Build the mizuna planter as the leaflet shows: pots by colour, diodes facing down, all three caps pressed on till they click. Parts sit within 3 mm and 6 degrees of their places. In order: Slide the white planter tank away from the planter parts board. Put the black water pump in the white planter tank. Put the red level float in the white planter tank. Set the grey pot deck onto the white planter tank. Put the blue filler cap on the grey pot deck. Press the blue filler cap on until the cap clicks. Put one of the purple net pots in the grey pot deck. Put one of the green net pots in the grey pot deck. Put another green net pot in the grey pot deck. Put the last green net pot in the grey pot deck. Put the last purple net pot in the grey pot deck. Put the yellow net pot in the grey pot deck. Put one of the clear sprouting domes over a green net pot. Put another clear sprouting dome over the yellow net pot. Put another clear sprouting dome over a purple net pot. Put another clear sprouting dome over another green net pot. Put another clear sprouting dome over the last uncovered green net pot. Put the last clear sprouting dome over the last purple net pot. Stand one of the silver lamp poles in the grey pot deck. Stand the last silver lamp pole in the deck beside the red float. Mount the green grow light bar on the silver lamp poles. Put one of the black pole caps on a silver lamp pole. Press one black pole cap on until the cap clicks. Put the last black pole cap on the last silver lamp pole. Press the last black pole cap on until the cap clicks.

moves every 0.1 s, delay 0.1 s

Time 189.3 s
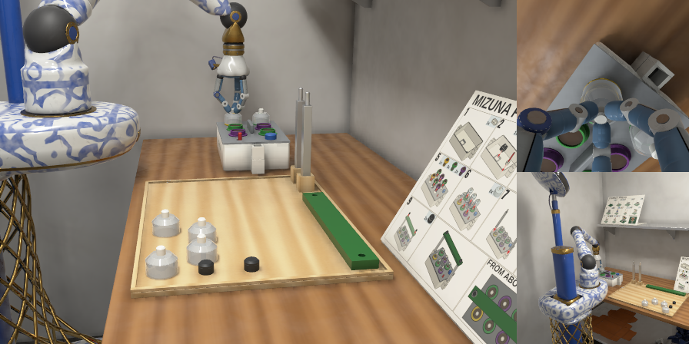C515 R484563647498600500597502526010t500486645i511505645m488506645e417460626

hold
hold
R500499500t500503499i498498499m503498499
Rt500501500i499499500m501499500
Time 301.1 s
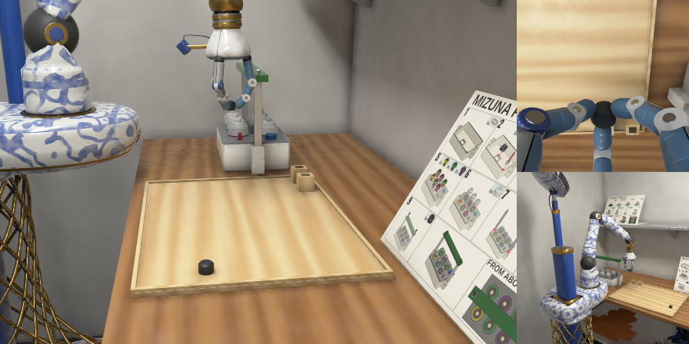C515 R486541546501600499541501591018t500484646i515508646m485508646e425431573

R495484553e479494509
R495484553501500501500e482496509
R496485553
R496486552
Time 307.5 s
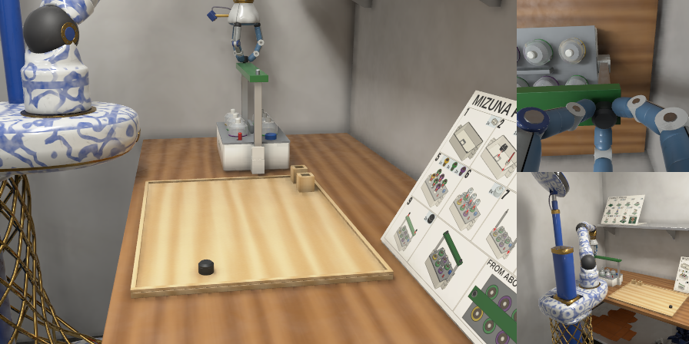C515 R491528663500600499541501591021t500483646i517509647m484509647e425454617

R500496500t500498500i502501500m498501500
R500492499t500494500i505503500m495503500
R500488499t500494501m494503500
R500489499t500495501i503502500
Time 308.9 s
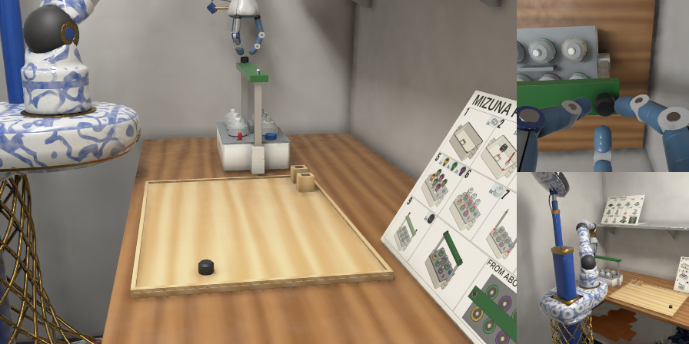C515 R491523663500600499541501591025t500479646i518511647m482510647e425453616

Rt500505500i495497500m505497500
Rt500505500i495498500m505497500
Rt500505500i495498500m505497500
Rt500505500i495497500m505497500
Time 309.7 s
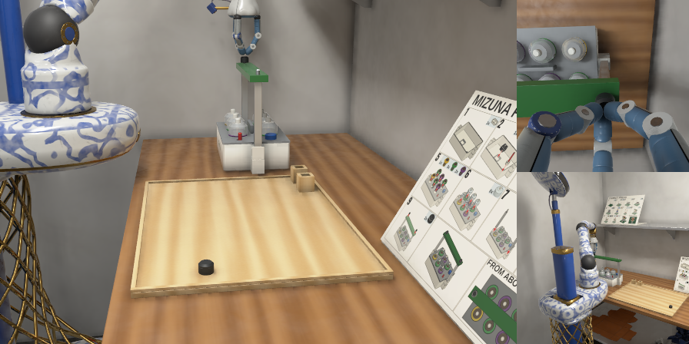C515 R491523663500600499541501591001t500491647i508505647m493504647e425453616

Rt500504498i494496497m507496496
R501503501t500505497
R501506503t500505498i494497497
R501505502i494497497
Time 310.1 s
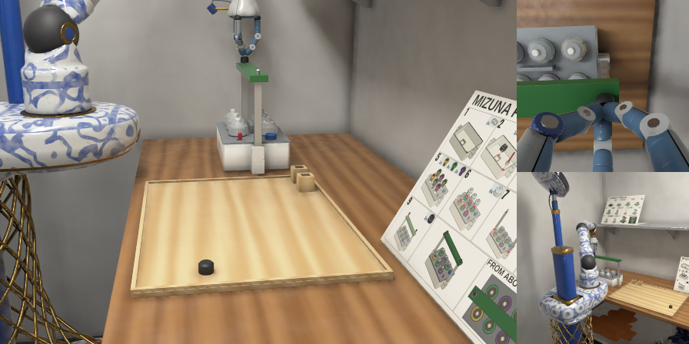C515 R492524663500600499541501591000t500492647i507504647m494504647e426453616

hold
R500502500t500506497i492496496m509495496
Rt500510495i487493492m514492492
R500503500
R500505500t500507497i491495495m509495495
R500508500t500508496i490495494m510494494
R500511500i489494493m511494493
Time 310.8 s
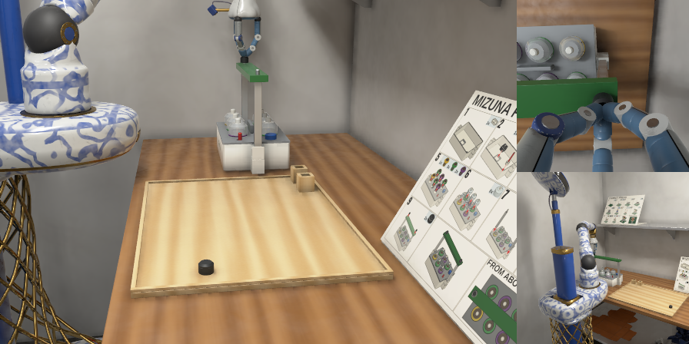C515 R492525664500600500541500591000t500493647i506503647m495503647e426454616

R500513500500500501500t500509495i488494493m512493492
Rt500510495i487493492m513492492
Rt500511494i486492491m514492491
R500509501t500512494i485492491m516491491
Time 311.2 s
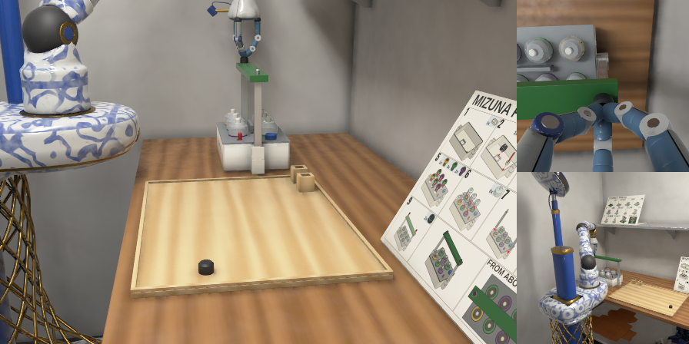C515 R492525663500600500541500591000t500493646i506503647m495503647e426454616

R500506501
R500503501
R500501500m515491490
R500501500
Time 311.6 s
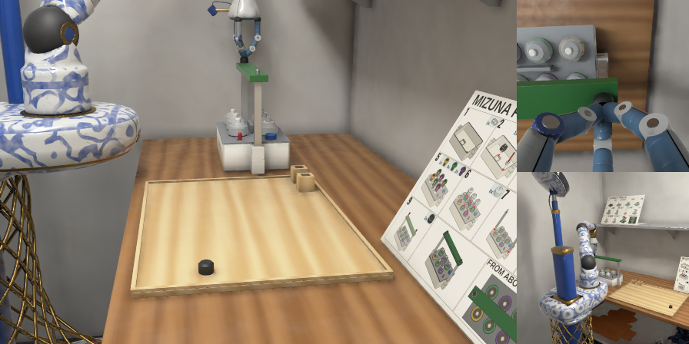C515 R492525664500600500541500591000t500493647i506503647m495503647e426454616

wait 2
R500500500t500511494
R500498500t500504496i492496494m508496494
R500497500t500492499i505504498m494503498
Rt500484500i514509500m485509500
R500498500t500484501i515509501m484509501
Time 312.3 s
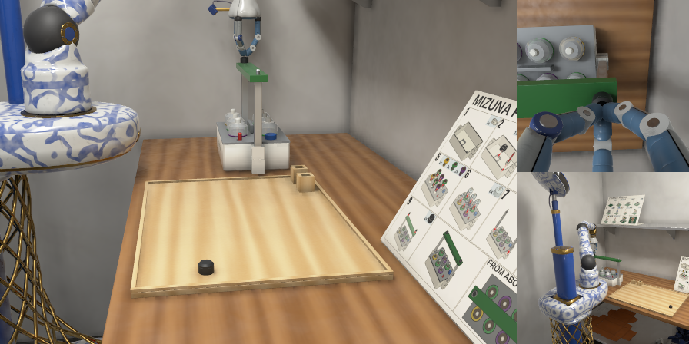C515 R492524664499600500541500591000t500491646i507503646m494503646e426454616

Rm487508501
R500500500t500495500
R500502500
R500504500
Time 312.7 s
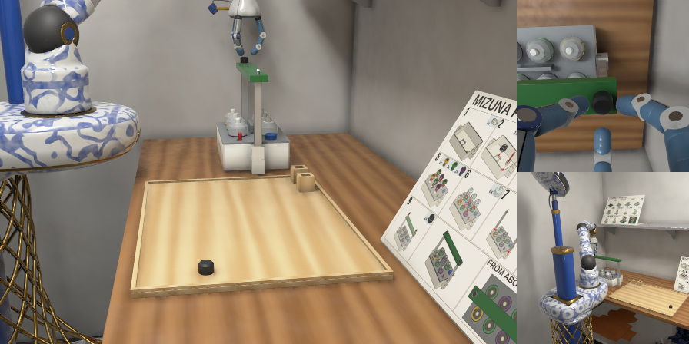C515 R492524664499600500541500591032t500476647i521512647m479512647e426454616

R499504500
R499505499
R499507499
R500508499
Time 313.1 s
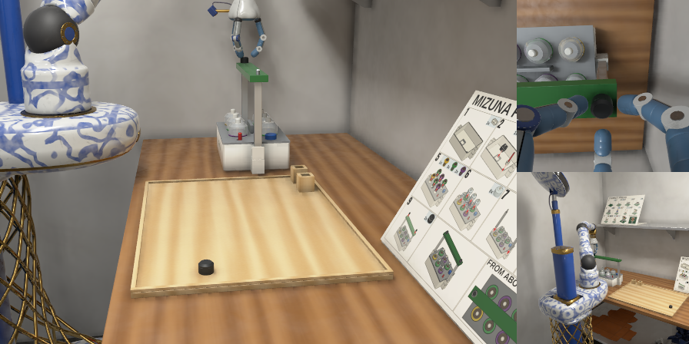C515 R492526664499600500541500591034t500475646i522512647m478513646e426454616

R500507499
hold
hold
hold
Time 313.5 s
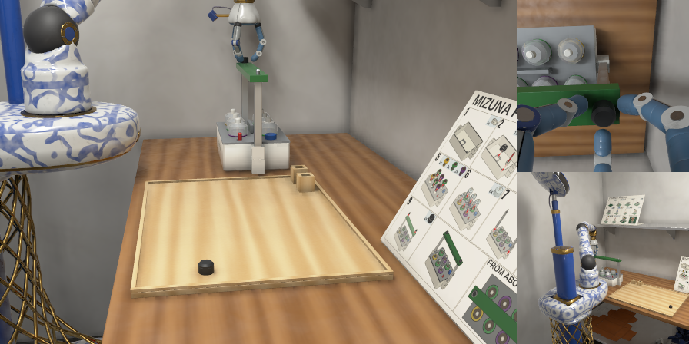C515 R492528663499600500541500591034t500475646i522512647m478513646e426454617

R500500500t500505500i495497500m504498500
hold
Rm504498500
Rt500505500i495497499m504498500
Rt500505500i495497499m504498500
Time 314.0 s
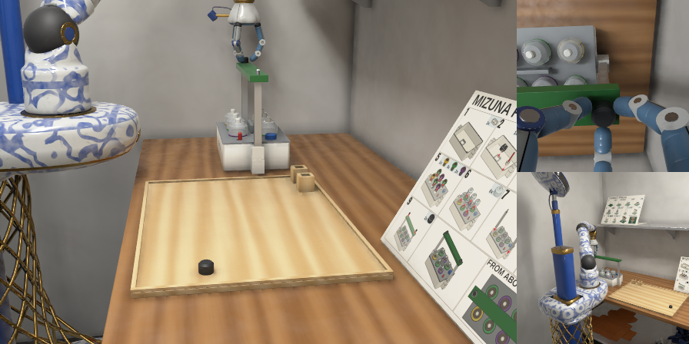C515 R491528663499600500541500591026t500480646i518510647m481511646e426454617

Ri495497500m504497500
Rt500501500i498499500m501499500
Rt500505497i492496496m507496496
Rt500510495i486492492m513493493
Rt500513493i483490489m517490490
Rm516491491
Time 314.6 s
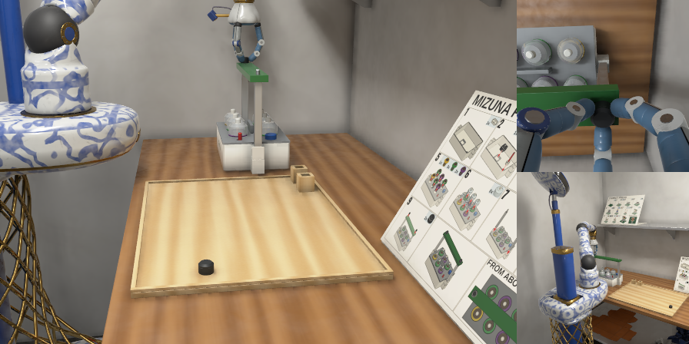C515 R491528663499600500541500591020t500483647i515509647m484510647e426454617

hold
Rt500508497i489494494m511494495
hold
hold
R500498500
R500496500
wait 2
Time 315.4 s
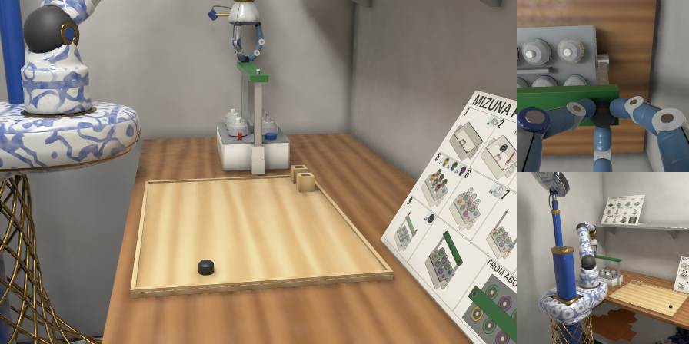C515 R492528663500600500541500591019t500483646i515508646m484509646e426454616

hold
R500501500t500506497i491496496m508496496
R500503499t500502499i497498499m503499499
Rt500499500i501500500m499500500
Rt500499500i501500500m499501500
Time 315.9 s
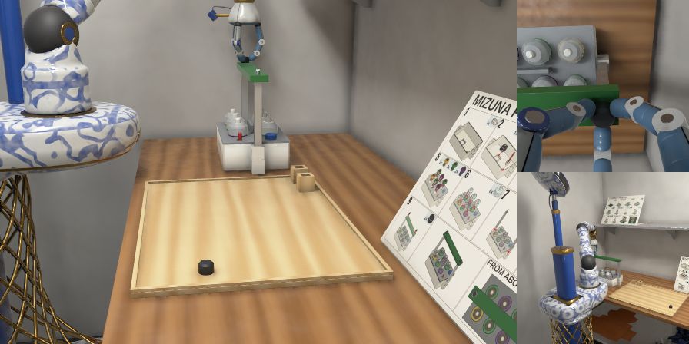C515 R492529663499600500541501591019t500483646i515508647m484509646e426454616

R500499500t500498500i501501500m498501500
R500498500t500498500i502501500m498501500
R500497500t500494500i506503499m495503500
R500496500t500489500i509506499m491505500
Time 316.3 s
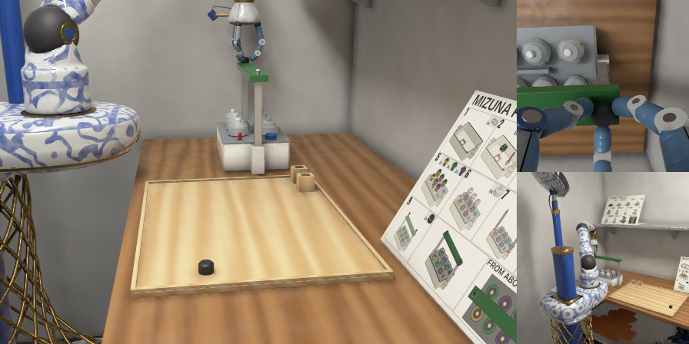C515 R492528663500600500541500591025t500480647i517509647m481510647e426454616

Rm493504500
hold
hold
hold
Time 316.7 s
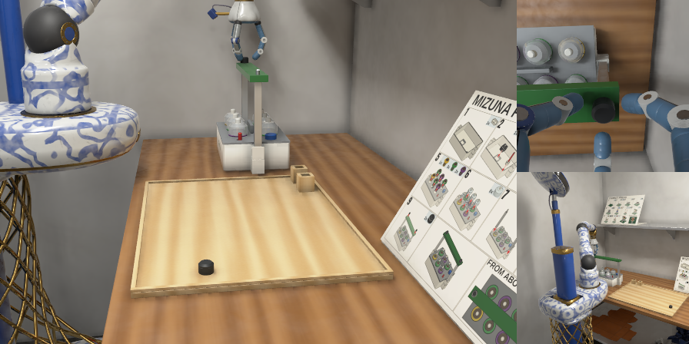C515 R492527663500600500541500591044t500470647i525515646m474515647e426454616

R500490498
R499480494
R499475482
R498475468e488478484
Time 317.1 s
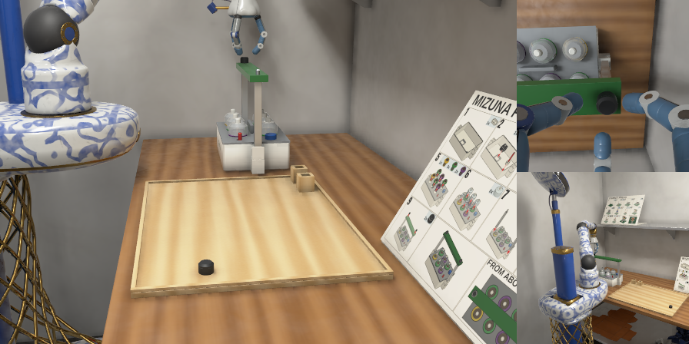C515 R491522661500600500541500591044t500470647i526515646m474515647e426453615

R498481455
R498489447
R498495443
R497499443
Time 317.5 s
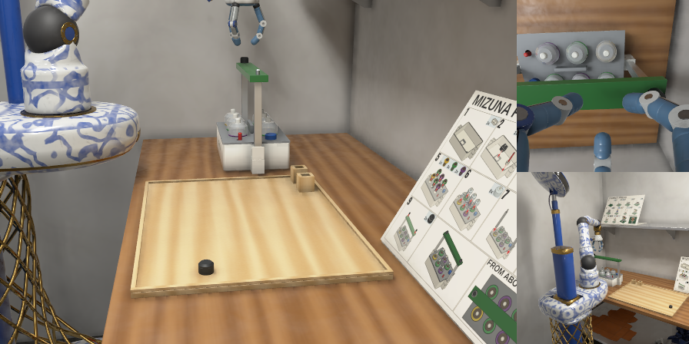C515 R491515642500600501541500591044t500470647i526515646m474515647e420442605

R497502443
R498505442
R498506443e492488477
R497507444
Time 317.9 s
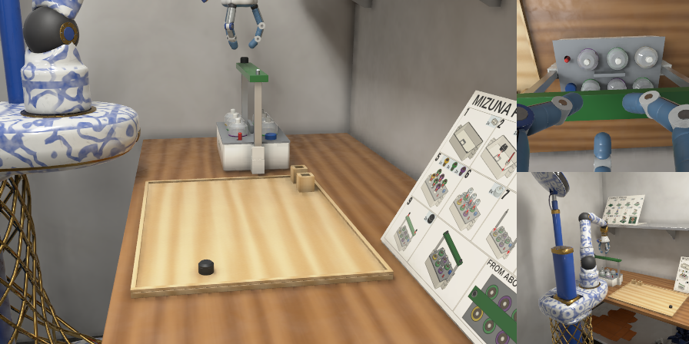C515 R490517617500600501541499591044t500470647i526515646m474515647e416433592

R497509444
R498510443
R498510444499500500500
R497510445
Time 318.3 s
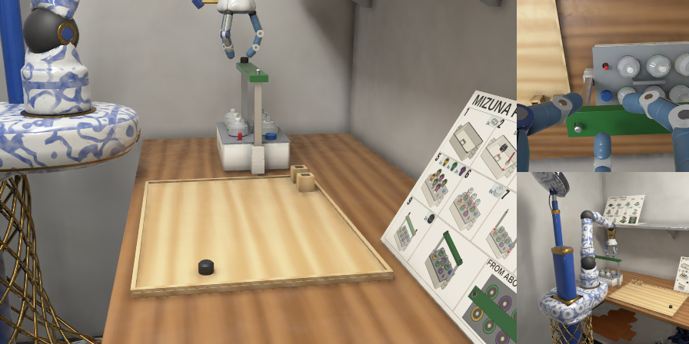C515 R489520593500600501541499591044t500470647i526515646m474515647e414429582

R497511445
R498512445
R498513445e506500493
R497513445
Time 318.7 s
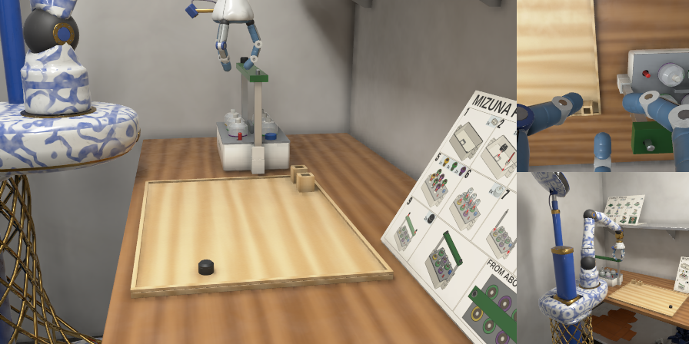C515 R487525570500600501541499591044t500470647i526515646m474515647e414427575

R497514445
R498514445
R498515446
R498515446
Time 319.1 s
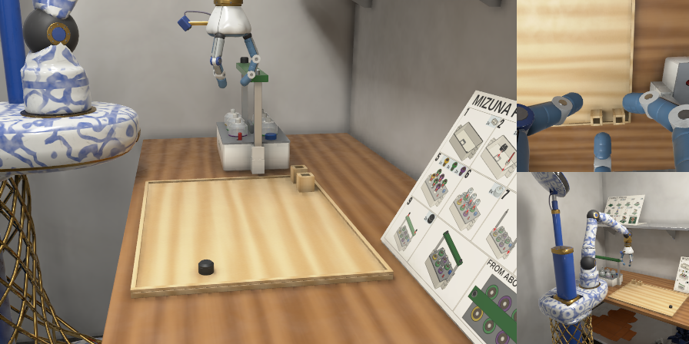C515 R486532546499600501541499591044t500470647i526515646m474515647e419428572

R497516445
R497516446e526511488
R498517446e527513486
R498517446e527514481
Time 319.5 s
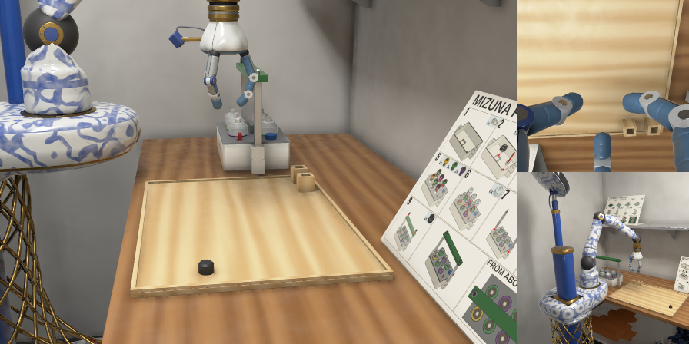C515 R485539523499600501541499591044t500470647i526515646m474515647e430432566

R498518446499500499500e525515476
R498518447e524517473
R498519447
R498519447
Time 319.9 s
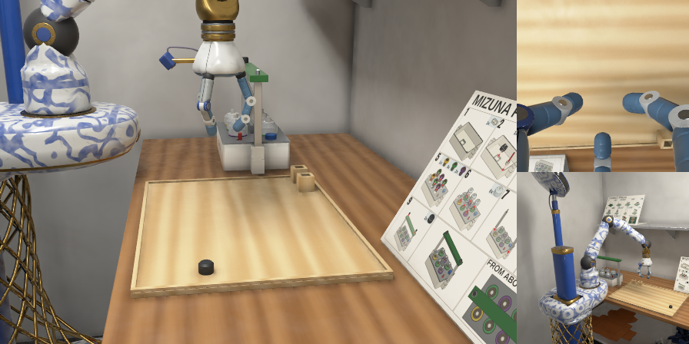C515 R484547500500600501541499591044t500470647i526515646m474515647e442439556

R498520447
R498521448
R498523449e515528465
R498524450
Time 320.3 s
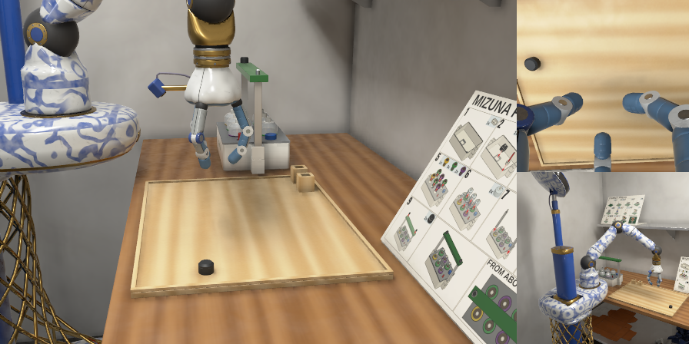C515 R483555480500600501541499591044t500470647i526515646m474515647e450449540

R499526450
R499527452
R499528457
R499528465498500499500
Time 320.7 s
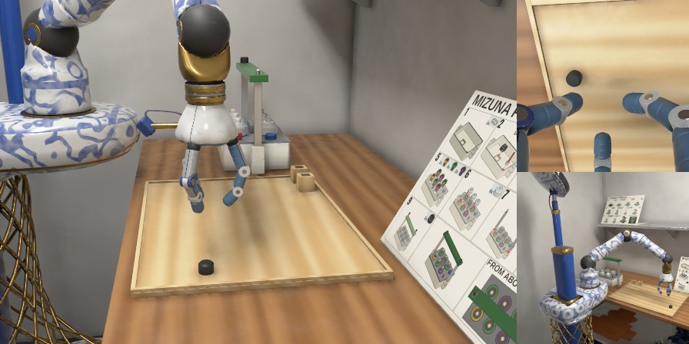C515 R482567456500600502541499591044t500470647i526515646m474515647e454464523

R500525477
R501520488
R502511496
R501504499
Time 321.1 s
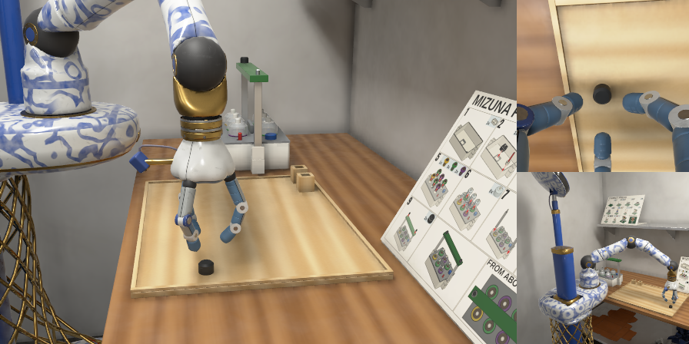C515 R482577448500600501541500591044t500470647i526515646m474515647e454475514

hold
hold
R500507500e504505502
R500515500
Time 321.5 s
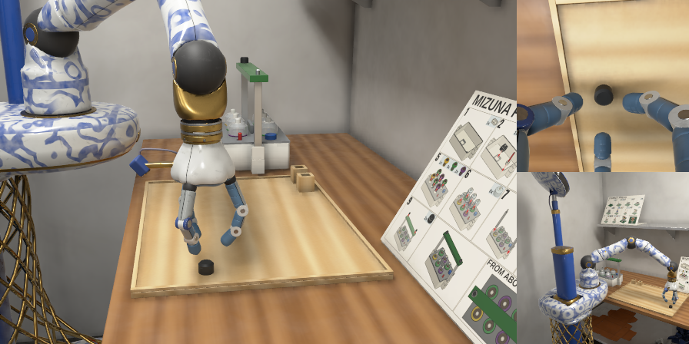C515 R482578447501600500541500591044t500470647i526515646m474515647e454475513

R500519500499501500500
R500518500499501499500
R500514501
R500511500
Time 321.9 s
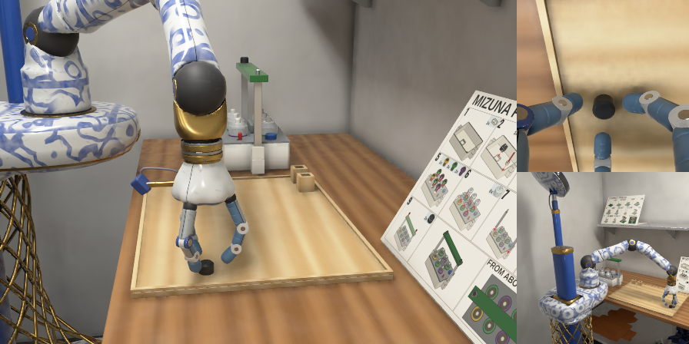C515 R482586447501600499542500591044t500470647i526515646m474515647e456480513

hold
R500501500
hold
hold
Rt500503500i499499500m502499500
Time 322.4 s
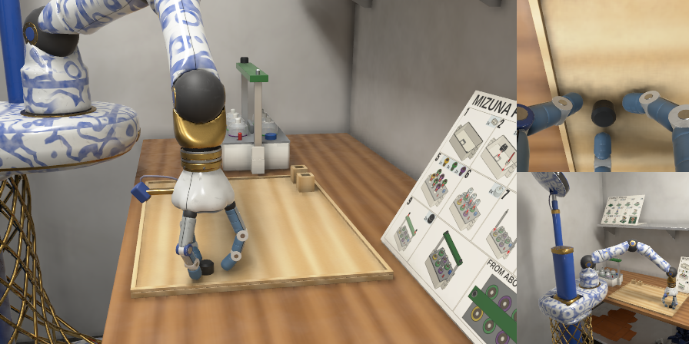C515 R482588447501600499542500591044t500470647i526515646m474515647e456481512

Rt500505500i497498500m504498500
hold
Rt500505500i497498500m504498500
Rt500505500i497498500m504498500
Rt500505500i497498500m504498500
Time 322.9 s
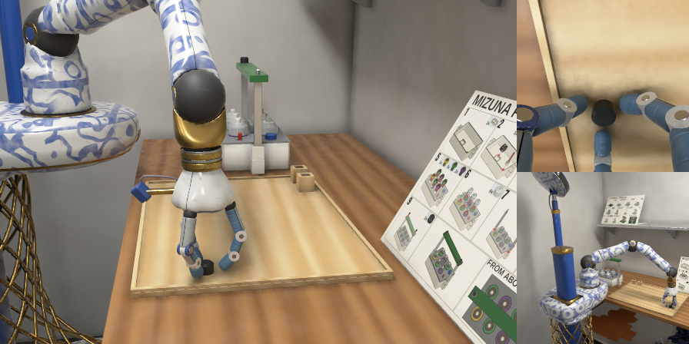C515 R482588447501600499542500591036t500475647i523513646m477513647e456481512

Rt500505500i497498500m504498500
Rt500505500i497498500m504497500
Rt500505500i496498500m504497500
Rt500505500m504497500
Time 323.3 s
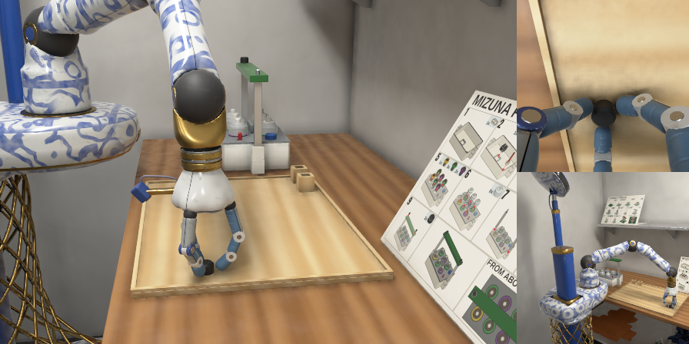C515 R482588447501600499542500591026t500481647i520511646m482511647e456481512

Rt500505500i496498500m505498500
Rt500501499i499500500m502499499
Rt500504497i494496497m507496496
Rt500508495i489493494m512493493
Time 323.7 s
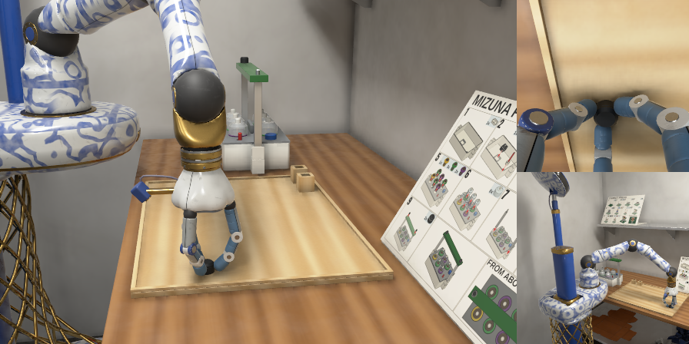C515 R482588447501600499542500591021t500484647i518511647m484509647e456481512

Rt500511495i486492493m514492492
hold
hold
R500492501t500509496
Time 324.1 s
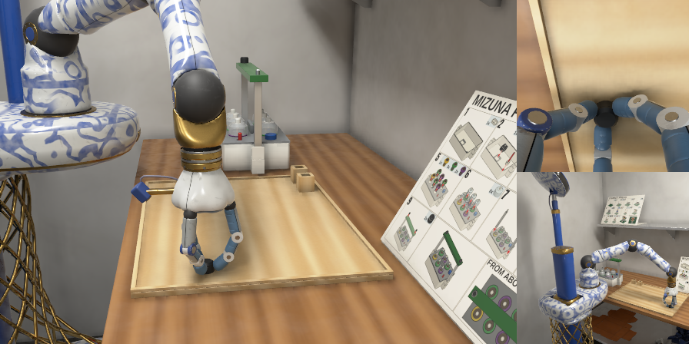C515 R482588447501600499542500591018t500485646i517509646m485509646e456481512

R501484504
R502478513
R502475523
R504471534
